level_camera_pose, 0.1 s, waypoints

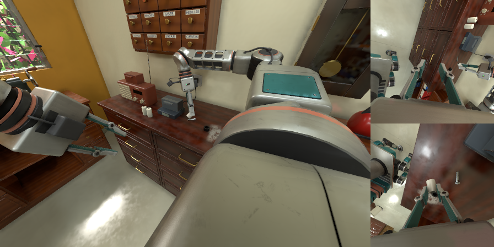R 35 351 582, 17 95 -26, -10 28 96, 25. L -200 247 248, 22 83 51, 30 -56 77, 44. Camera 461, 0 59 80, 100 0 0
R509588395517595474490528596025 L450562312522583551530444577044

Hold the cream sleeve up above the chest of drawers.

R491585380486592462480535592000 L455569325526568568518427566044
